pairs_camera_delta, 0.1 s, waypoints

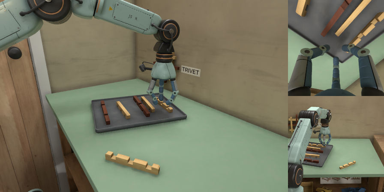R 69 16 704, -2 94 35, 87 -16 47, 37, tips 0 -27 146, 23 14 147, -22 13 146. Camera 332, 0 -94 -35

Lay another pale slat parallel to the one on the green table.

position x=+23 y=-6 z=+51 rotation rx=+0.5 ry=+3.3 rz=+0.8 grip=+1 thumb thumb_x=+0 thumb_y=+0 thumb_z=+0 index index_x=-1 index_y=+0 index_z=+0 middle middle_x=+1 middle_y=+0 middle_z=+0
